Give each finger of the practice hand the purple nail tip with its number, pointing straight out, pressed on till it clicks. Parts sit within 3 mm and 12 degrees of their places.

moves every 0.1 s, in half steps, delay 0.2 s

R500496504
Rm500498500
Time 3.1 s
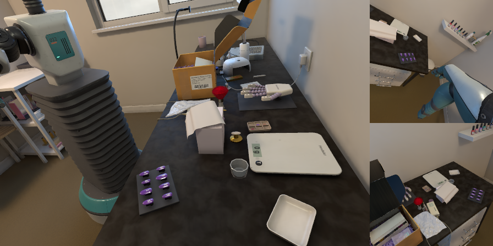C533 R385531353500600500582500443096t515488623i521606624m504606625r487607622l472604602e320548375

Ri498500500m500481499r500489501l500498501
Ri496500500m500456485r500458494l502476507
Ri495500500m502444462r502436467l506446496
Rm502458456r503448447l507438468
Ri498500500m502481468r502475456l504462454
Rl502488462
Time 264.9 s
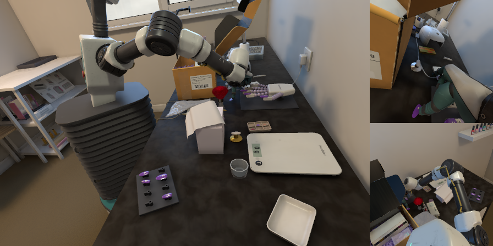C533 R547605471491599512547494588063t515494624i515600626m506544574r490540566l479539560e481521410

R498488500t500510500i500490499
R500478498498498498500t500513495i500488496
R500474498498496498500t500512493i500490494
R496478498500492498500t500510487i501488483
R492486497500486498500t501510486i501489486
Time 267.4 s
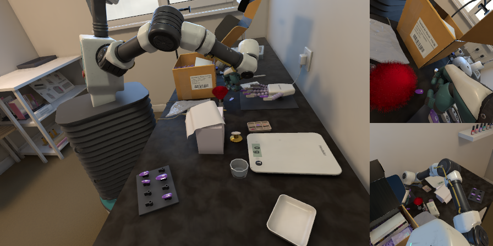C533 R540600463508599508458496591006t518532606i518563608m506544574r490540566l479539560e483519414

R491508495503478490500
R493512495505480489500
R493514495507482489500
R493516495507484489500
R494516497505486489500
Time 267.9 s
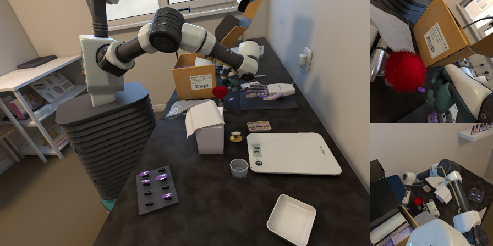C533 R539602462514598513443497582007t518532606i518563608m506544574r490540566l479539560e484520414

R496508500503490494500
R496500500
hold
hold
hold
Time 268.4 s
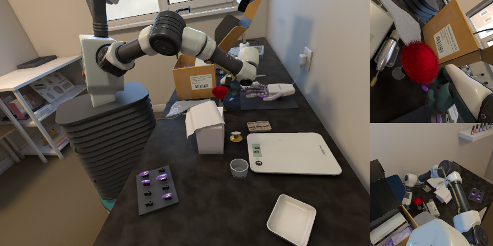C533 R539606461519596519434498575007t518532606i518563608m506544574r490540566l479539560e484522413

R498506500
R500514500500500498500
R500520500500498498500
R498516502502498498500
R496512502
R496506500
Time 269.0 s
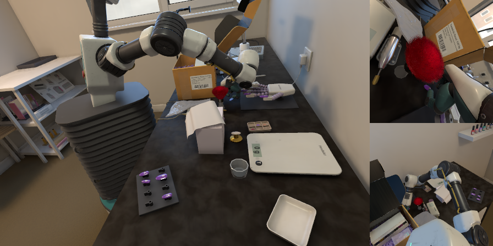C533 R539609461519596519434498575007t518532606i518563608m506544574r490540566l479539560e485523414

hold
hold
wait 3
R498496500t500505500i500495500
hold
Ri501495500
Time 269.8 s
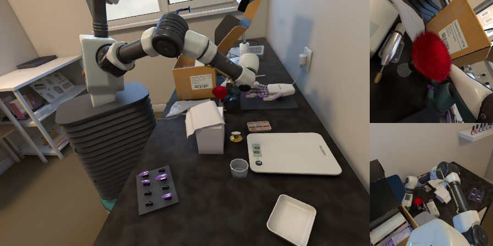C533 R539611461520596520434498575006t518532606i518563608m506544574r490540566l479539560e485523414

Ri501495500
Rt500499499i500497498
Rt500501498i500496497m500500497r500500497l500500498
Rl500500497
Rt501505498i501496499m500500497r500500497
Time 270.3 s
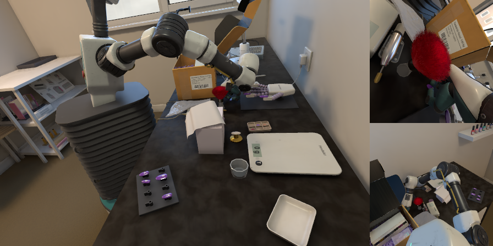C533 R539611461520596520434498575002t517534607i518558608m506543574r490540566l479539560e485523414

Rm500500497r500500497l501500497
Rm500500497r500500497
Rm500500497r500500497l501501498
Ri500496498m500500497r500501497l500501498
hold
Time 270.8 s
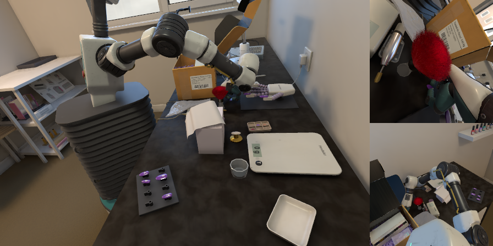C533 R539611461520596520434498575002t518534606i519557609m506544569r490540561l479539555e485523414

Rm500500497l500501498
R498494500i501495497r499501498
R498492500m500501498l500501498
R498490502m500501498
R496488502
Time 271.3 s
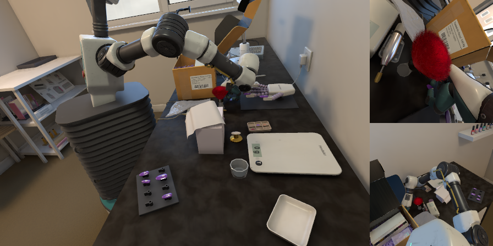C533 R539611461519596520434498575002t518534606i518557608m506544565r490541558l479541553e485523414

R496482500t500505497r500501499l500501499
R496478500
R496476500
R494476501
R494482501
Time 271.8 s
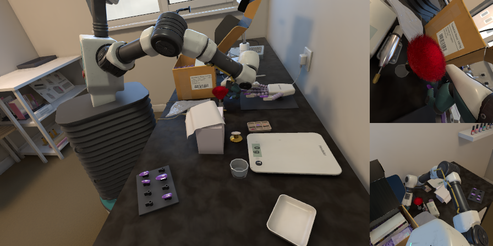C533 R540608461520596520434498575002t518534606i518557608m506545563r490542556l478542551e484523413

hold
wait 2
R498496500
hold
R498496500
hold
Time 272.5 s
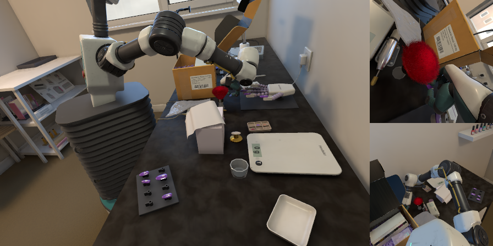C533 R539606461520596520434498575002t518534606i518557608m506545563r490542556l478542551e483522413

R498496500
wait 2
R498474498
R500454496500498500500
R501444492
R502448486498496500500
R513450472498492500500
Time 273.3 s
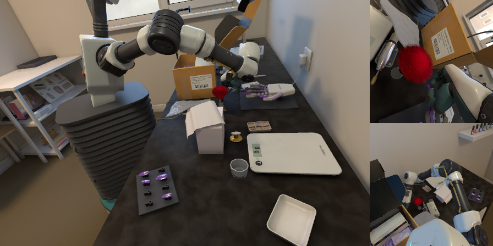C533 R540600461519596520433498574002t518534606i518557608m506545563r490542556l478542551e483520412

R526452459498488500500
R530460446498486502500
R528470441498484502500
R515482438496482502500
R501494439496478502500
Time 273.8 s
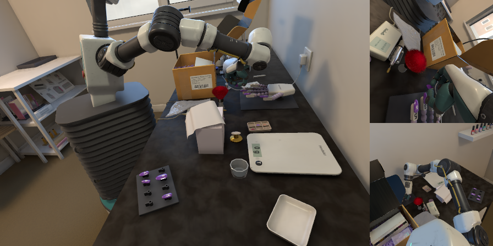C533 R545590451517596520427498568002t518534606i518557608m506545563r490542556l478542551e483519414

R491502437494476503500
R489506437494476503500
R487508439494476503500
R488512445494478503500
R484514449496478502500
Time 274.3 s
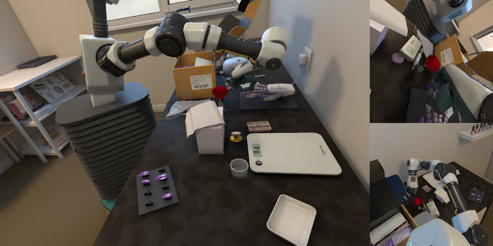C533 R545590433510597520414498551002t518534606i518557608m506545563r490542556l478542551e488525417

R483516454498480500500
R479522458500480500500
R478528462500482500500
R474532467498482500500
R472536469498484500500
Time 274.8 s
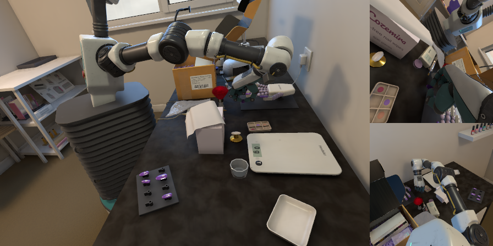C533 R542596421506598521406498535002t518534606i518557608m506545563r490542556l478542551e489531417

R469540471500484500500
R469540477500486498500
R478526486
hold
hold
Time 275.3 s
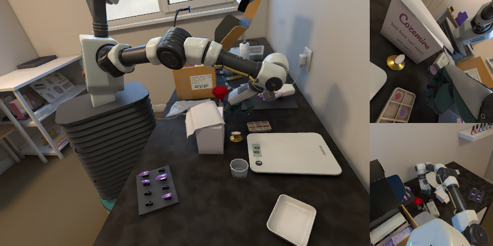C533 R536606415504598521403499523002t518534606i518557608m506545563r490542556l478542551e487533413

hold
R494496503500498500500
hold
R496494500500500500500
R496494500
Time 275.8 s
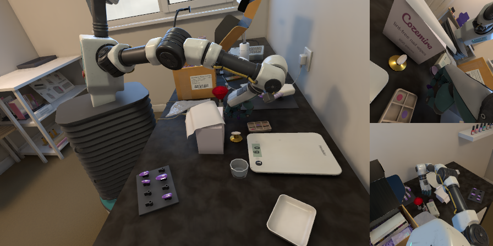C533 R536606415503598521403499522002t518534606i518557608m506545563r490542556l478542551e487533413

hold
R494502503
R494510501502500500500
R494516501504500500500
R494516501506500499500
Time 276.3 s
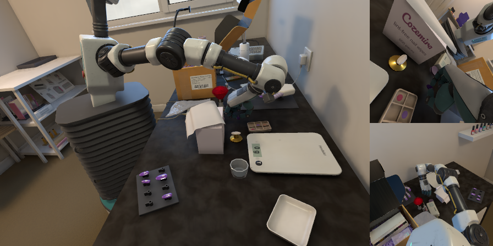C533 R536607415503598521403498523002t518534606i518557608m506545563r490542556l478542551e487533413

R494512501
R494506503
R496502502
hold
hold
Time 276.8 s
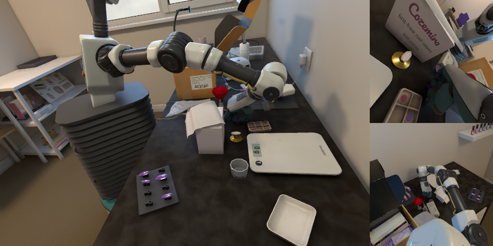C533 R536611415503597524403498523002t518534606i518557608m506545563r490542556l478542551e488536413

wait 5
R494496503
R492496503
hold
hold
hold
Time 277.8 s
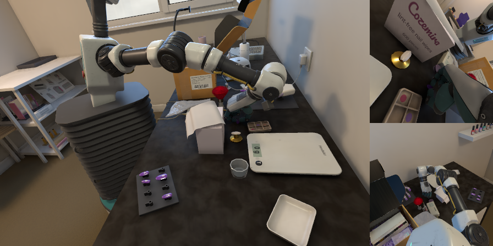C533 R535611415503597524403498523002t518534606i518557608m506545563r490542556l478542551e487536413

Rt500503499i500498499
Rt501500500i500499500
Rt500498500i500502500
Rt500495501i499505500
R496496500t499496500i499506500m500500501
Rt500499500m500499505r500498503l500500503
Rm500499506r500497503l501498505
